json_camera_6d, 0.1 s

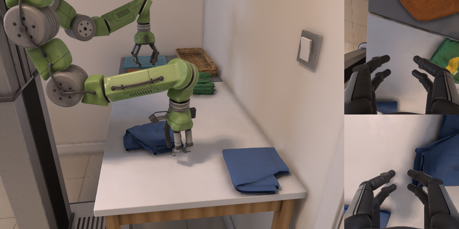R 16 102 922, -3 83 56, -37 -53 77, 26, tips 18 -21 147, 18 21 147, -18 21 147, -18 -20 147. L -126 -249 1382, 1 89 45, 94 -16 30, 50, tips 19 33 147, 18 -33 147, -18 -33 147, -18 33 147. Base. Camera 1336, -1 -89 -45
{"right": {"position": [0.016, 0.102, 0.922], "rotation": [-0.929, 0.181, -0.322, -0.368, -0.528, 0.766], "gripper": 0.026, "thumb": [0.018, -0.021, 0.147], "index": [0.018, 0.021, 0.147], "middle": [-0.018, 0.021, 0.147], "ring": [-0.018, -0.020, 0.147]}, "left": {"position": [-0.126, -0.249, 1.382], "rotation": [-0.338, -0.423, 0.841, 0.941, -0.161, 0.297], "gripper": 0.050, "thumb": [0.019, 0.033, 0.147], "index": [0.018, -0.033, 0.147], "middle": [-0.018, -0.033, 0.147], "ring": [-0.018, 0.033, 0.147]}, "base": [0.000, 0.000, 0.000]}

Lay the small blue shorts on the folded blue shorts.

{"right": {"position": [0.016, 0.088, 0.914], "rotation": [-0.929, 0.182, -0.321, -0.369, -0.511, 0.776], "gripper": 0.026, "thumb": [0.018, -0.021, 0.147], "index": [0.018, 0.021, 0.147], "middle": [-0.018, 0.021, 0.147], "ring": [-0.018, -0.020, 0.147]}, "left": {"position": [-0.126, -0.249, 1.382], "rotation": [-0.338, -0.424, 0.841, 0.941, -0.162, 0.297], "gripper": 0.050, "thumb": [0.019, 0.033, 0.147], "index": [0.018, -0.033, 0.147], "middle": [-0.018, -0.033, 0.147], "ring": [-0.018, 0.033, 0.147]}, "base": [0.000, 0.000, 0.000]}
